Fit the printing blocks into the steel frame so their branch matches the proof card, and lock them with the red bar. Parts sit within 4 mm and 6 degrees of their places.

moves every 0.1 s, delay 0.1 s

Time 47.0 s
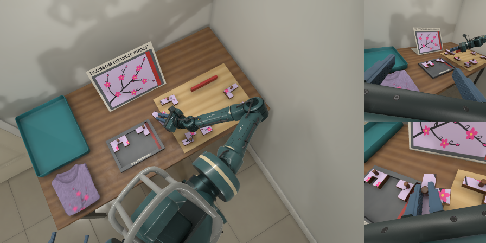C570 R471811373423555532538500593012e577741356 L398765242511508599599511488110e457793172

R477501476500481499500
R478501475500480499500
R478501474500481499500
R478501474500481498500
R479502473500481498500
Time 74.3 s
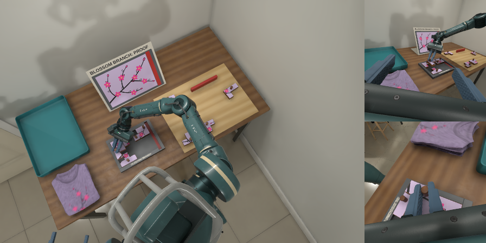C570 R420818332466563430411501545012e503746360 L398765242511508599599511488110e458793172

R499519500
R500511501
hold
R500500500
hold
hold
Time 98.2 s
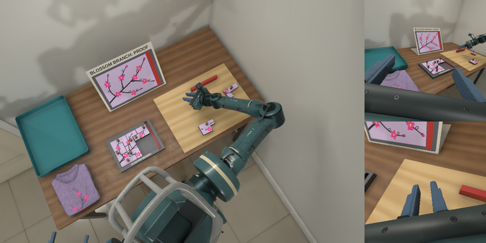C570 R515815407434563542554500584021e592732345 L398765242511508599599511488110e457793172

R550500518501511500500
R551500517501510500500e513496486
R552501515500509500500e511494488
R553501513500508500503e509495489
R553501512500508500500e509496490
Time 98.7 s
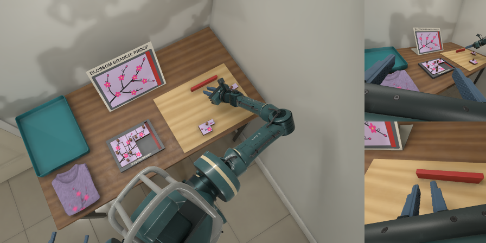C570 R543815416443562554569500573023e598729337 L398765242511508599599511488110e458793172

R553501511500508500505e506497490
R553500510500507500500e505498492
R553502509499506500503e503498496
R546506509500505500500e498501502
R536511508500504500500
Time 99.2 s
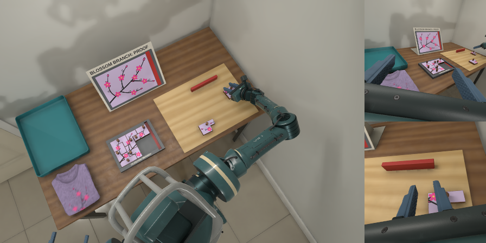C570 R571816420450562560577500564031e600728334 L398765242511508599599511488110e457793172

R520514508
R507514507500501500500
R501509504
R500503501
hold
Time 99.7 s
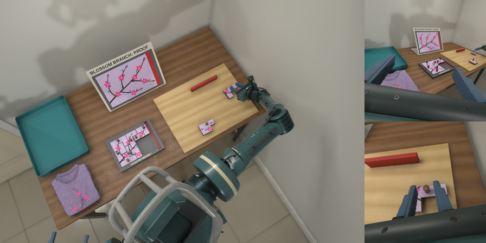C570 R576821423451562561578500562031e597731340 L398765242511508599599511488110e457793172

hold
R496508504
R492515507
R492518507
R496516505
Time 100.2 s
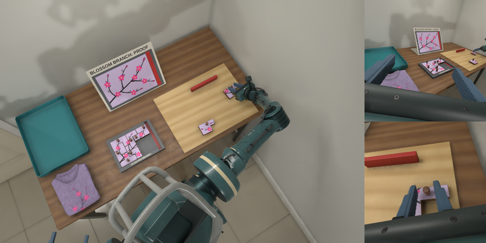C570 R574826426451562561578500562031e591734345 L398765242511508599599511488110e457793172

R498510502
hold
hold
R500500500500500500469
R500500500
hold
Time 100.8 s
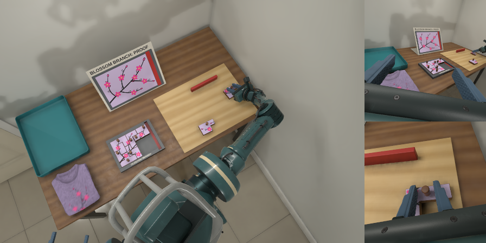C570 R574829426451562561578500562026e589735347 L398765242511508599599511488110e457793172

hold
hold
hold
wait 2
R500490500
R500478500
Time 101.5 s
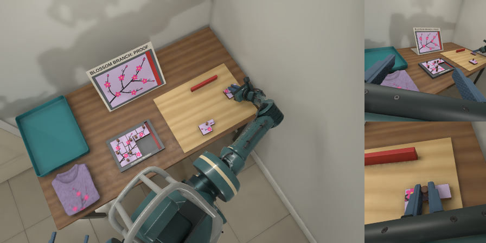C570 R574828426451562561578500562012e590734346 L398765242511508599599511488110e457793172

R499470498
R494468496500500500500
R484475490499501499500
R472485483498501498500
R462492477498500498500
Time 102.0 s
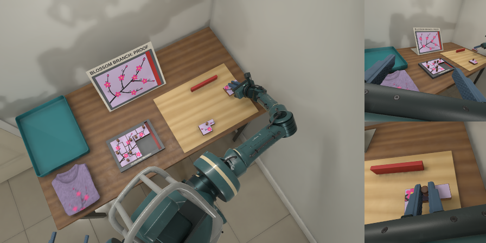C570 R568815423453564561579500561013e601728334 L398765242511508599599511488110e457793172

R456495474498500499500
R454497472498501499500
R454497471498501498500
R454497471498500498500
R455498471498500499500
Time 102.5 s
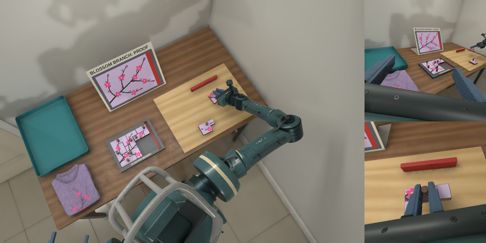C570 R544812408456567559580499560013e602726331 L398765242511508599599511488110e457793172

R454499472498501500500
R454499472e494510511
R454499472499501500500e490510516
R454499471
R454500471
